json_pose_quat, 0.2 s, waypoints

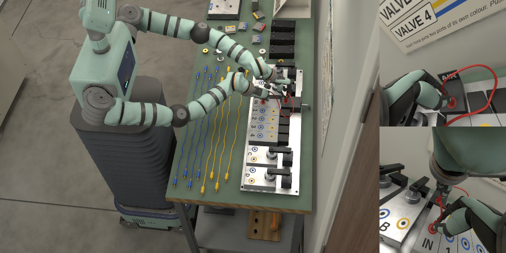R 600 106 85, 6 32 -95, 99 -17 1, 0, tips 14 29 105, 14 46 105, 5 37 57. L 697 123 85, 16 -27 -95, -88 -47 -1, 0, tips 14 -32 104, 14 -47 104, 5 -37 56. Base. Camera 687 -1132 1615, -20 56 -80, 98 16 -13
{"right": {"position": [0.600, 0.106, 0.085], "rotation": [0.102, -0.755, -0.636, -0.128], "gripper": 0.000, "thumb": [0.014, 0.029, 0.105], "index": [0.014, 0.046, 0.105], "middle": [0.005, 0.037, 0.057]}, "left": {"position": [0.697, 0.123, 0.085], "rotation": [0.077, 0.846, -0.509, 0.138], "gripper": 0.000, "thumb": [0.014, -0.032, 0.104], "index": [0.014, -0.047, 0.104], "middle": [0.005, -0.037, 0.056]}, "base": [0.000, 0.000, 0.000]}

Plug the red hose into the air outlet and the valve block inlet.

{"right": {"position": [0.600, 0.106, 0.073], "rotation": [0.102, -0.756, -0.635, -0.122], "thumb": [0.013, 0.036, 0.103], "index": [0.014, 0.041, 0.104]}, "left": {"position": [0.697, 0.124, 0.072], "rotation": [0.080, 0.847, -0.508, 0.133], "thumb": [0.014, -0.041, 0.100], "index": [0.014, -0.040, 0.101], "middle": [0.005, -0.037, 0.054]}}
